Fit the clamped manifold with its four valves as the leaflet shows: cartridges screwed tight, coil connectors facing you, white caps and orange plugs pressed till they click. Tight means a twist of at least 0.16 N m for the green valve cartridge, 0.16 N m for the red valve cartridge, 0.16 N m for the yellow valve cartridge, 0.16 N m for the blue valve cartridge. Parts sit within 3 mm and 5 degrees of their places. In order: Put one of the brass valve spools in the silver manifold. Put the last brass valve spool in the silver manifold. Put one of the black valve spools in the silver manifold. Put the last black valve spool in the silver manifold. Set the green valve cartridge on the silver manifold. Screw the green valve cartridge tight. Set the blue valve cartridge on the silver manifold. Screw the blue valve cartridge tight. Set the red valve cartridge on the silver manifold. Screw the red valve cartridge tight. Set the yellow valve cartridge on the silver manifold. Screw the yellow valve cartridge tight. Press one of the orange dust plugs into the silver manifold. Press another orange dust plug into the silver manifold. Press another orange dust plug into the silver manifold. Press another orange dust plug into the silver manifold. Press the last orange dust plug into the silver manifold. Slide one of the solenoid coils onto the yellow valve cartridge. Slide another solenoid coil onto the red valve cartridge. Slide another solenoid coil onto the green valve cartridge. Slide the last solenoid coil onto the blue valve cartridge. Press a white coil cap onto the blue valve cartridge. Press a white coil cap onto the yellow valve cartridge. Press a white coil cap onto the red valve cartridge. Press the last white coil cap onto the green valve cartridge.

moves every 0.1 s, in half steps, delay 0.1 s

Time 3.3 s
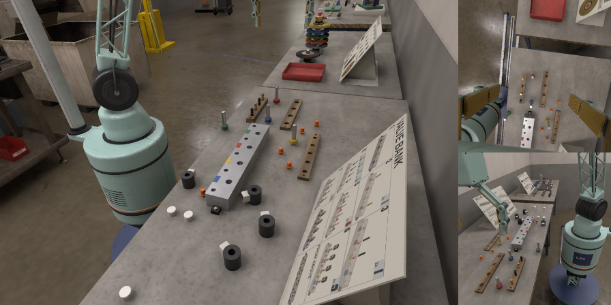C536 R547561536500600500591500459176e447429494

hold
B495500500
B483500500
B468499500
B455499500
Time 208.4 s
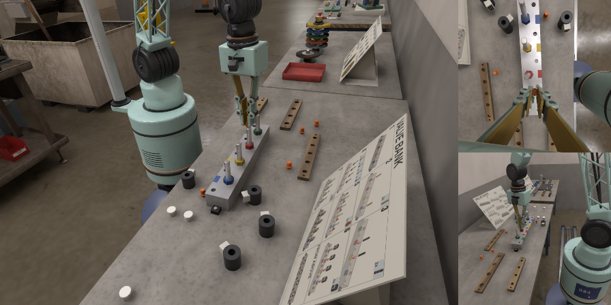C536 R507613451502600499415502553013e460428494

R499526502
hold
hold
hold
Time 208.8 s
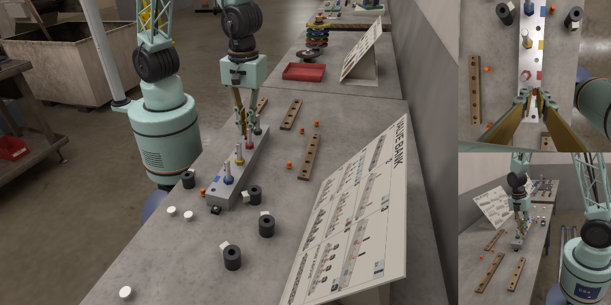C536 R506620452500600500412500547013e466431489

R498506499
R496510499
R499516497
R498518499
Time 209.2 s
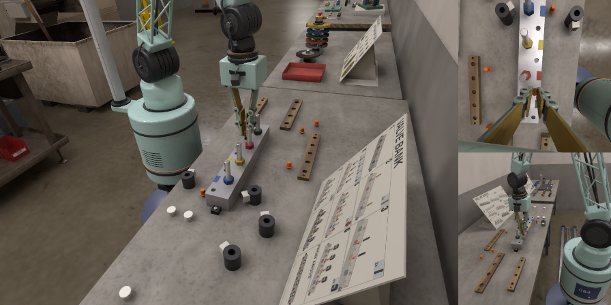C536 R506621452500600500412500547013e466431488

R500520500
R500520500
R500512500
hold
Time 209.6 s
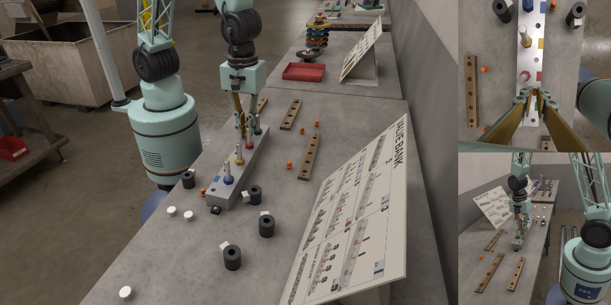C536 R506624452500600500412500547013e469433486

R500504500
R500498500
hold
hold
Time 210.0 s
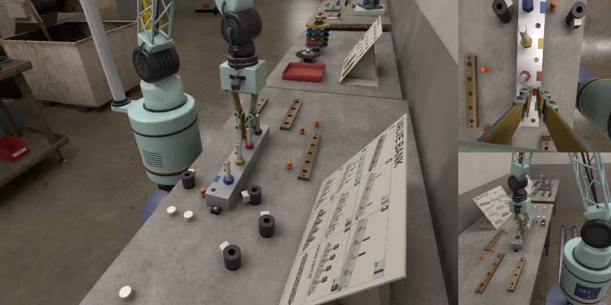C536 R506624452500600499412500547013e469433486

hold
hold
R500496500498500499521
hold
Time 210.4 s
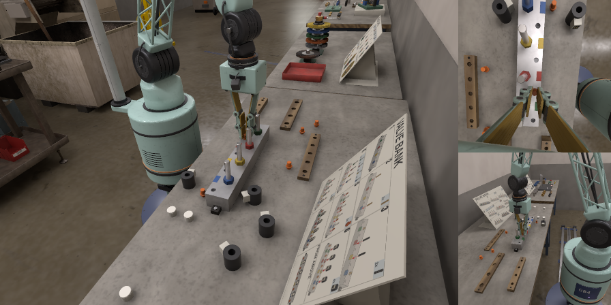C536 R506624452500600499412500547013e469433486

R500496500503500499500
R501498498
hold
hold
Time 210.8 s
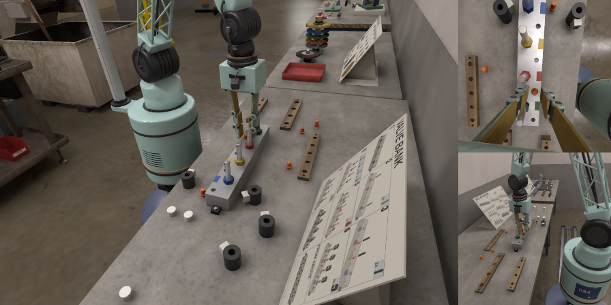C536 R506624452501600500412501547034e468432486

R499486502
R500464500
R498434499
R498408499
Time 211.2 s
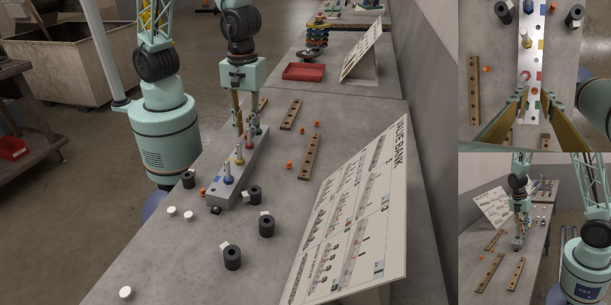C536 R506621452501600500412501547034e466431489

R522408511
R562432530
R599466545
R611486553
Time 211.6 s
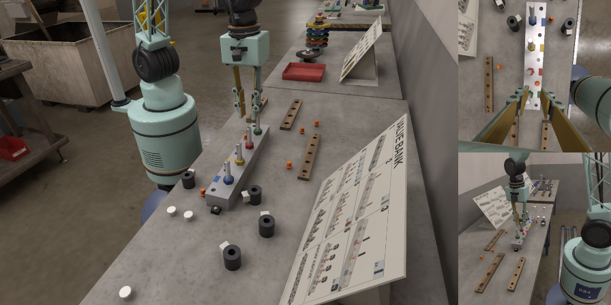C536 R511603454501600499412501547034e455425501

R615500555
R615504555
R616508557
R614512557
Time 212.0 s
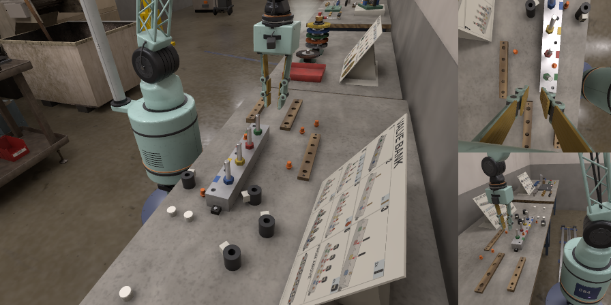C536 R537602466498600498412499547034e471429504

R612522556
R611530553
R607544552
R600560548
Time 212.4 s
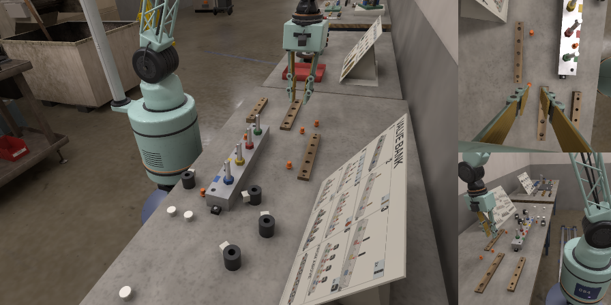C536 R558605476498600499412499547034e484434505

R582574540
R556580528
R533572516
R515558507
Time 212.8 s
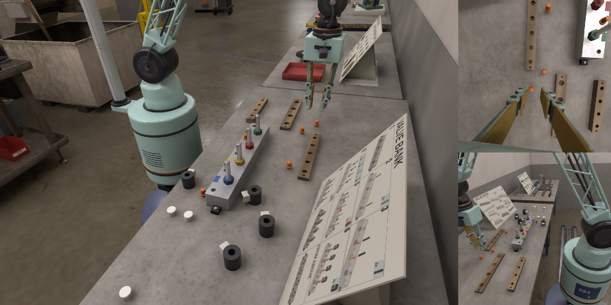C536 R575621484498600499412498547034e507446505

R506536502
R500516500
hold
hold
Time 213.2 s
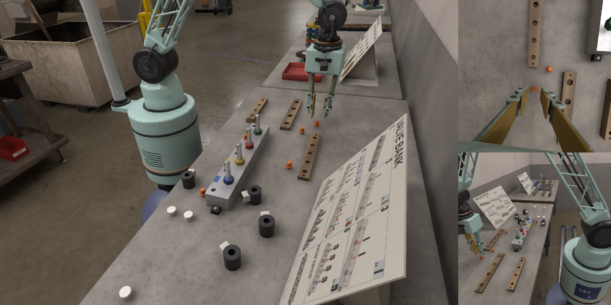C536 R577628484499600500412500547034e510448504

hold
R499518502
R499532502
R502536501
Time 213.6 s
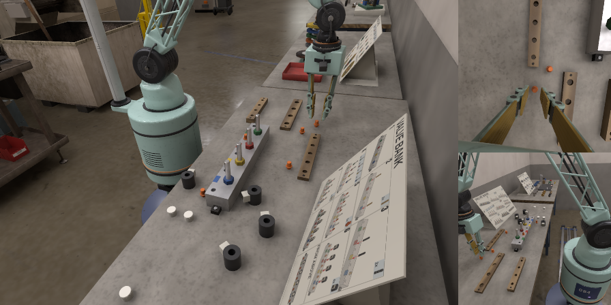C536 R576630485500600500412500547034e512449503

R500524500
R500514500
hold
hold
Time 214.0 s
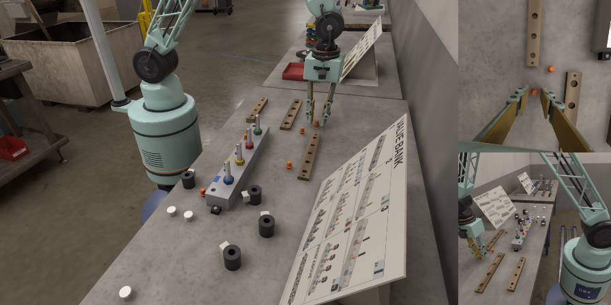C536 R576634485500600500412500547034e514451503

hold
hold
R500500500500500500466
hold
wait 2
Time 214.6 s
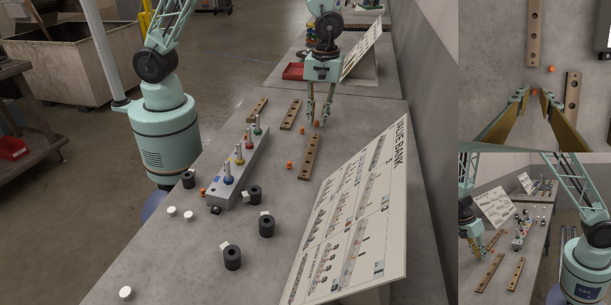C536 R576634485500600500412500547017e514451503

hold
hold
R498486499
R496464499
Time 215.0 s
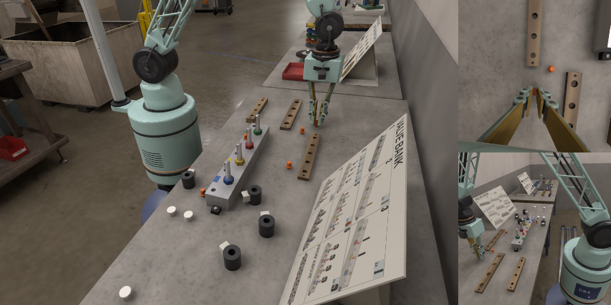C536 R576634485500600500412500547012e514451503

R475440494
R443428488
R411434483
R389452478
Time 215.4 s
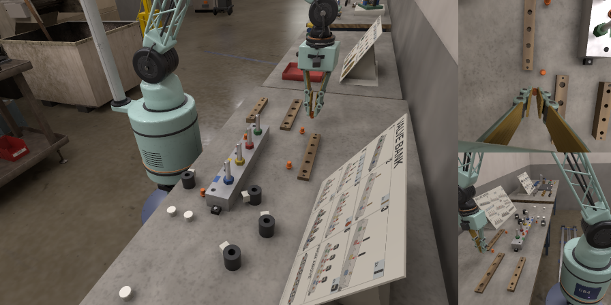C536 R569622483502600500412502547012e503444504

R378474475
R372484473
R372494473
R370498472
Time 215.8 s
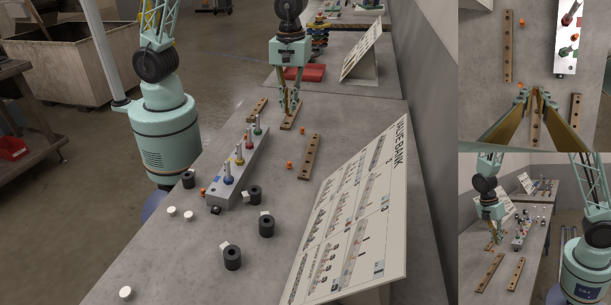C536 R540616477503600501412502547012e479432503

R380504475
R393510479498500508500
R419516485
R447522490
